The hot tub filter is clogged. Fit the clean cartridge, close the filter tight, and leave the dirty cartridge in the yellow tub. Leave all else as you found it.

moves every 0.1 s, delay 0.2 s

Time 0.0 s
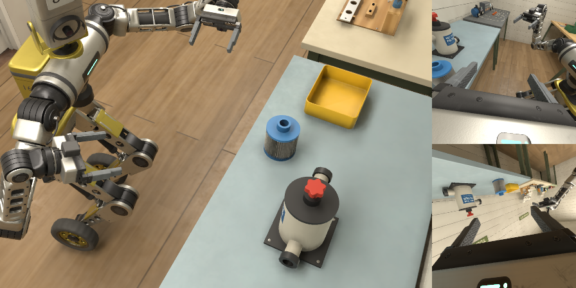C551 R442721418583534544454497589110e369769395 L500717513469533411407507535110e476749592

hold
R500499500 L500499500
R500495500e500495500 L500495500e500495500
R500489500e500490500 L500490500e500489500
R500485500e500485501 L500485500e500485500
R500481500e500481500 L500481500e500481500
R500477500e500477499 L500477500e501478500
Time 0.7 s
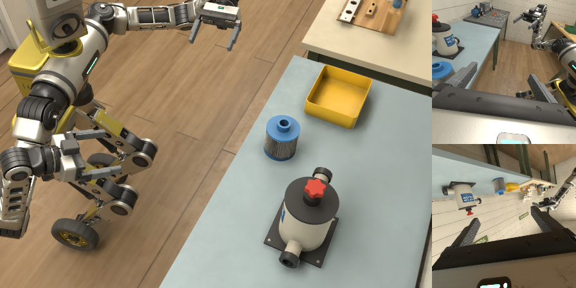C551 R442717418583534544454497589110e369765395 L500713513469533411407507535110e476745592

R500475500e500475498 L500474500e501476499
R500476500e500476498 L500476500e501477499
R500478500e500479499 L500479500e500479500
R500480500e500480500 L500480500e500480500
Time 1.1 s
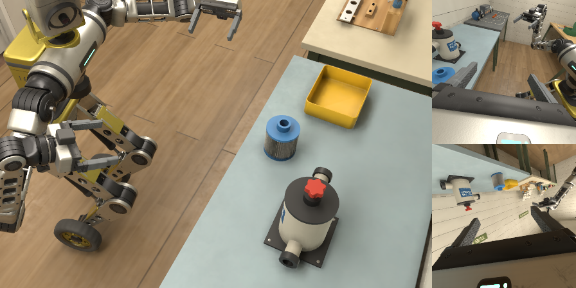C551 R442707418583534544454497589110e369754394 L500703513469533411407507535110e476735591

R500481500e500481501 L500481500e500481500
R500481500e500481501 L500480500e500480500
R500480500e500480500 L500479500e500479500
R500480500e500480500 L500480500e500480500
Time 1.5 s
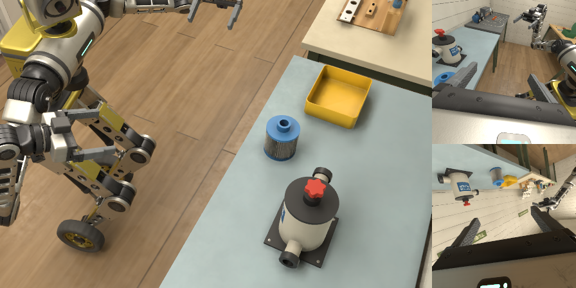C551 R442698418583534544454497589110e369745394 L500694513469533411407507535110e476726591

R500479500e500479500 L500480500e500480500
R500479500e500479500 L500479500e500479500
R500480500e500481500 L500480500e500480501
R500481500e500481500 L500481500e500480500
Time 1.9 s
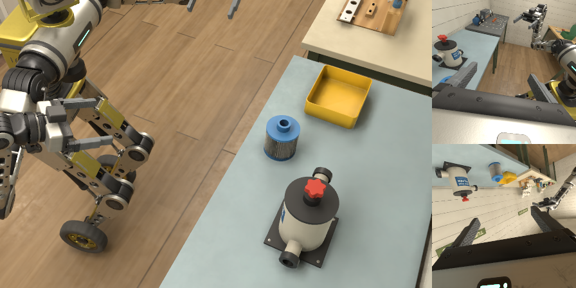C551 R442689418583534544454497589110e369736394 L500685513469533411407507535110e476717591

R500480500e500480500 L500480500e500480500
R500480500e500480500 L500480500e500480500
R500481500e500481500 L500481500e500481500
R500482500e500482501 L500482500e500482500
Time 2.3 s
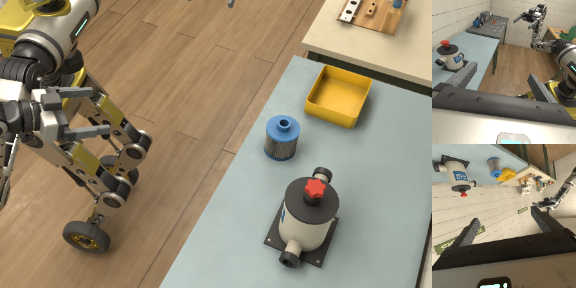C551 R442680418583534544454497589110e369727394 L500676513469533411407507535110e476708592

R500481500e500481501 L500481500e500481500
R500480500e500480500 L500480500e500479500
R500480500e500480500 L500480500e500480500
R500482500e500482501 L500482500e499481501
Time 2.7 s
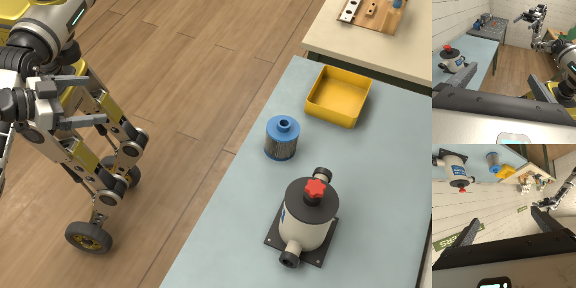C551 R442671418583534544454497589110e369718394 L500667513469533411407507535110e476699592

R500487500e500487503 L500487500e499485502
R500492500e500492503 L500492500e499491501
hold
hold
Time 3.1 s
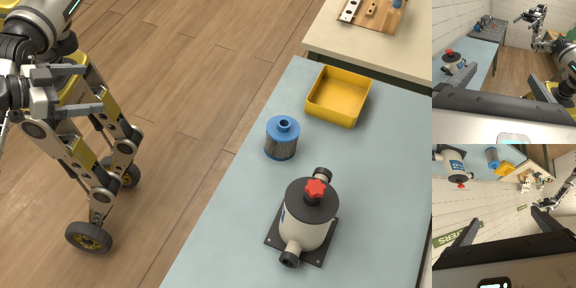C551 R442664418583534544454497589110e369712395 L500660513469533411407507535110e476693592

hold
hold
hold
B501500499
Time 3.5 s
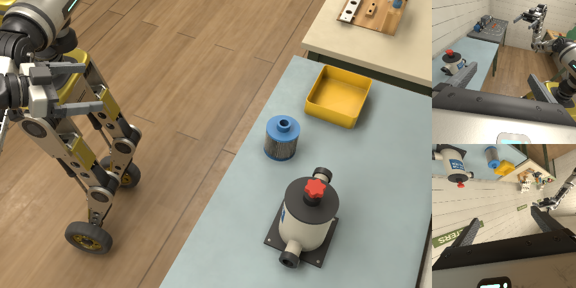C551 R442664418583534544454497589110e369712395 L500660513469533411407507535110e476693592

B510500490
B524499476
B539499461
B550498450
R501501499 B555497445
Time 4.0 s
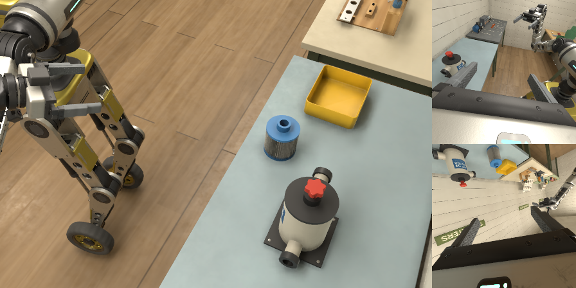C551 R443664413585534540459497591110e370712394 L505660505465533413409507540110e490693583

L500500499 B554497445
R499500499 B549498451
L499499500 B538499461
B524499475
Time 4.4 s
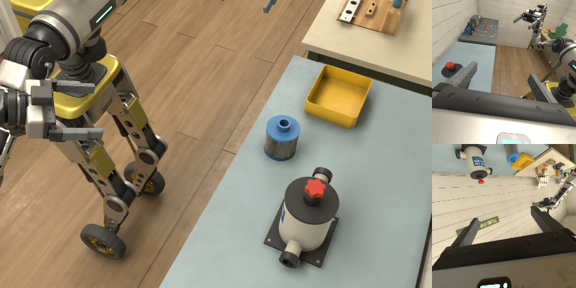C551 R448664397591534525474497597110e373713390 L525660477450533420416507555110e522693557

B510499491
R499499502 L498498503 B509500504
R500499502 B522501513
B538501519
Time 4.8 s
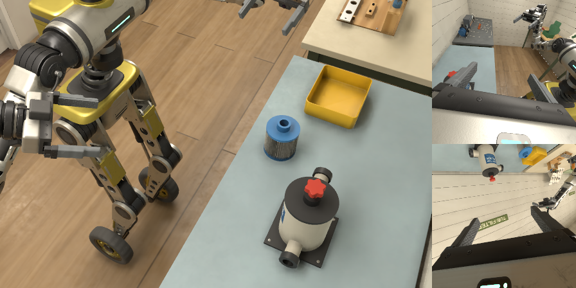C551 R450664390592534520480497598110e375712388 L531660465445533423420507560110e530693549

B550501523
B556501525
B556501526
B551501524
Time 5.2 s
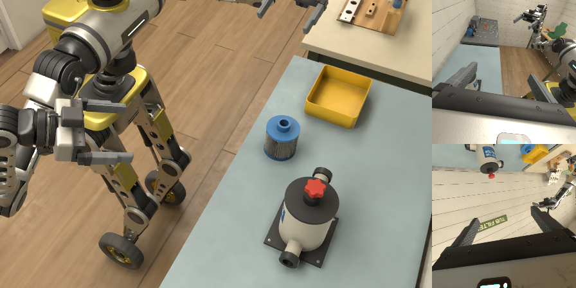C551 R472664385591534525474497597110e400712376 L549660465451533420416507554110e545693547

B541501519
B527500513
B511500506
hold
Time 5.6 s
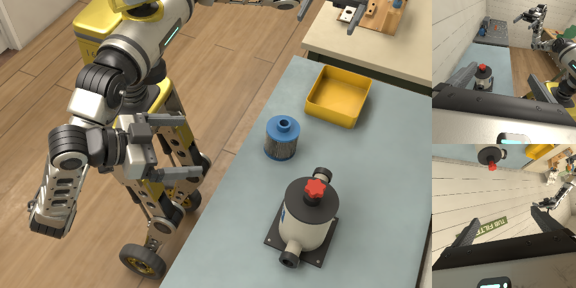C551 R499664379588534531468497595110e425712367 L570660464456533417413506549110e558693546

hold
hold
hold
hold
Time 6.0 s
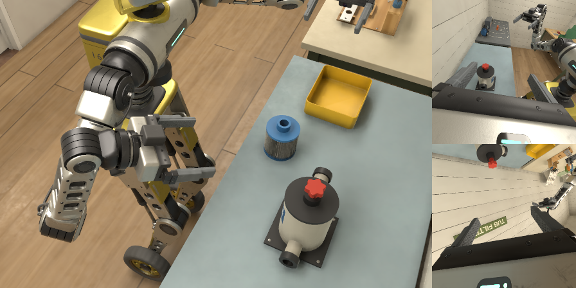C551 R500664379588534532467497594110e425712367 L570660465456533416413507548110e558693546

hold
R508500504504498501500
R518501508508495501500
R525502512512493502500
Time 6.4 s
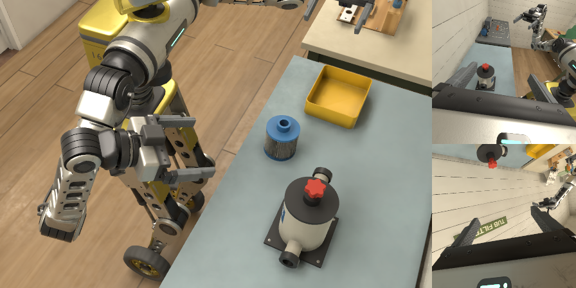C551 R500664379588534532467496594110e425712366 L571660465456533416413507548110e558693546

R528503514515492503500
R530504515516493504500
R530506514516494505500
R530508513517495506500
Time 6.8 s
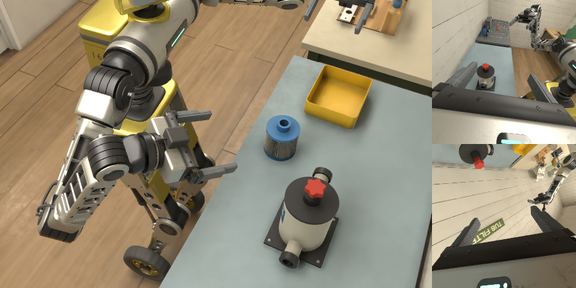C551 R512665385583530548458477588110e426707364 L571660465456533416413507548110e558693546

R530510511517497507500
R529512510516499508500
R527514509516500508500
R526515507515501509500
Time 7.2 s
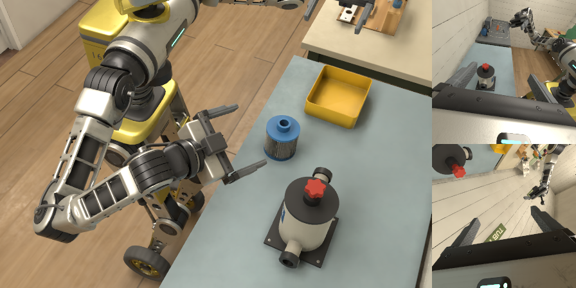C551 R525669390576525560456452576110e427700360 L571660465456533416413507548110e558693546

R524515506513502509500
R524516505512503509500
R524517504512504510500
R523519501512506511500
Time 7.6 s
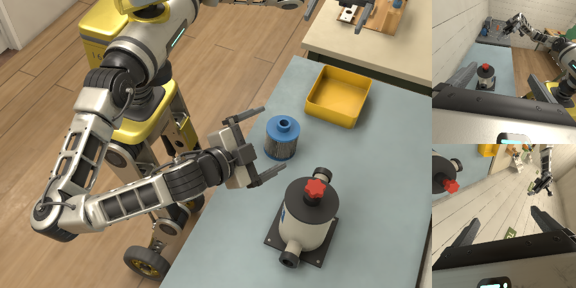C551 R536676393574522563466431564110e431695358 L571660465456533416413507548110e558693546

R521520498512508512500
R519518497511508512500
R518515498511508512500
R516510500511508513500
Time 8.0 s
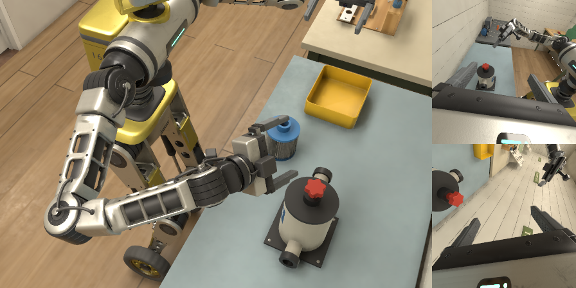C551 R546684394576524560485416552110e438697358 L571660465456533416413507548110e558693546

R515504502510507514500
R515497505509505515500
R514492508508504515500
R513492508507504516500
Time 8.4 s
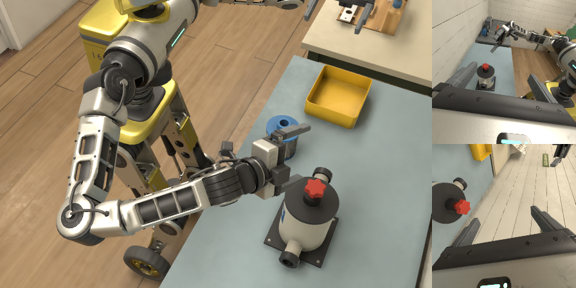C551 R553688394577530557508408538110e446697357 L571660465456533416413507548110e558693546

R512494507506505517500
R512497507505505517500
R512500507505505517500
R512503506504505517500
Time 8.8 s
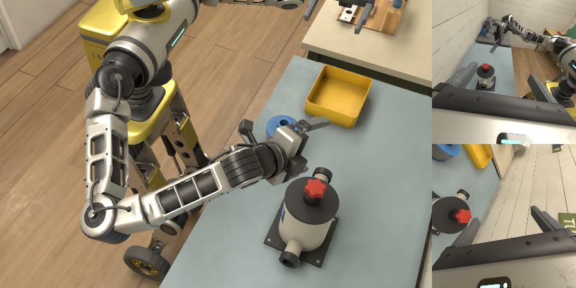C551 R559685397571543555533410528110e458693357 L571660465456533416413507548110e558693546

R511505505503506517500
R511506505503507517500
R510508505502507517500
R510510505501507516500
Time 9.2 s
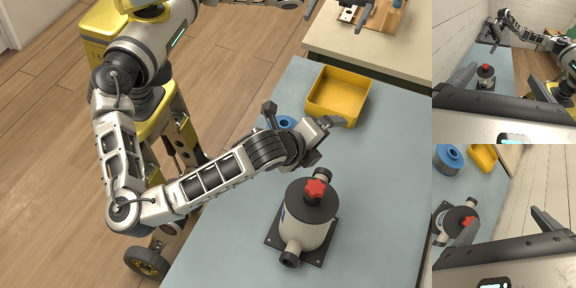C551 R564686400562558553558421519110e470689359 L571660465456533416413507548110e558693546

R509510505501508516500
R508510504500508516500
R507511503499508516500
R507511503498509516500
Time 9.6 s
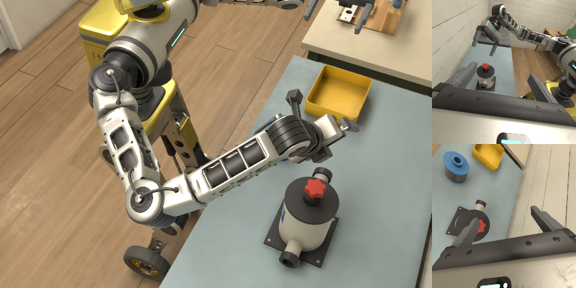C551 R568690402551572547578438509110e480685363 L571660465456533416413507548110e558693546

R506511502498510515500
R505511501497510515500
R504511501496510515500
R504510500495511514500
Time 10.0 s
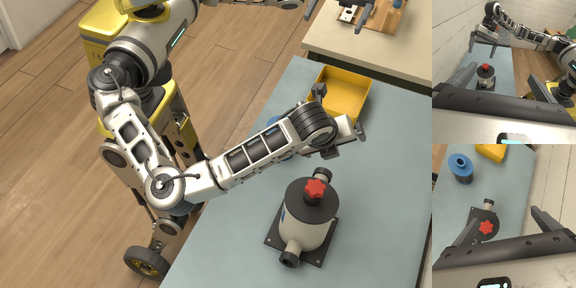C551 R571696403539584539591459499110e488681368 L571660465456533416413507548110e558693546

R503510499495511513500
R501508499496509510500
R501505499497506507500
R500502499498503503500
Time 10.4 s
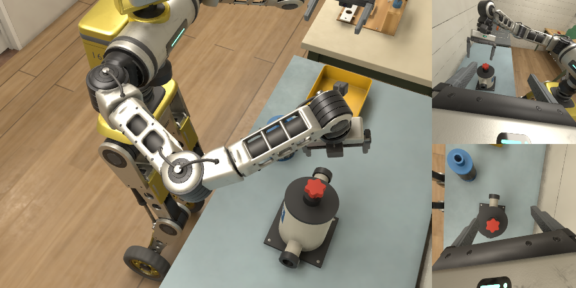C551 R573700403525593527596478486110e495677373 L571660465456533416413507548110e558693546

R500500500499501501500
hold
hold
hold
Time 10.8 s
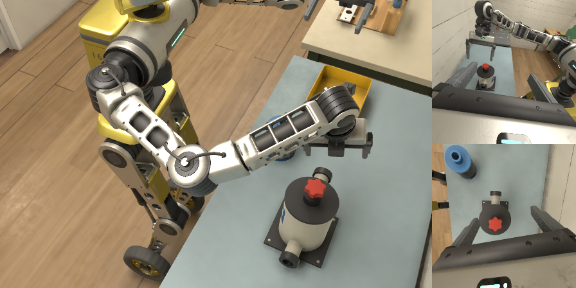C551 R573701403522595524597482482110e496676374 L571660465456533416413507548110e558693546

R499503499499501501500
R495511496496504505500
R491520493493508510500e500494501
R487526489490511513500e501488501
R485526485489512513500e501490501
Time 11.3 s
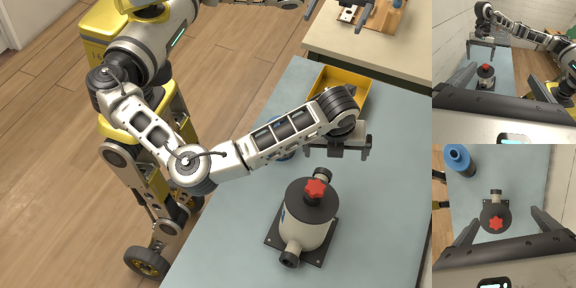C551 R571704402518597519597487478110e496675374 L571660465456533416413507548110e558693546

R486522484490511511500e501493501
R489515488492508508500e500495501
R495506494
R498501498499501501500
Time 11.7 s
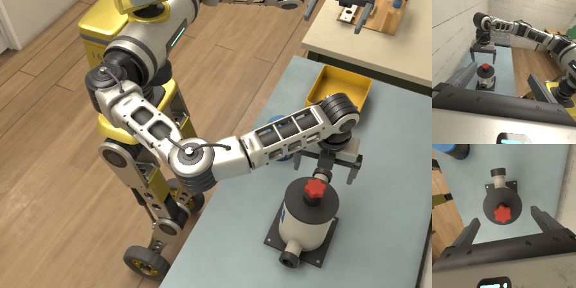C551 R565714396502600502593499463110e496672374 L571660465456533416413507548110e558693546

hold
R500500500
R500500500500500500460
R500510500500501500460
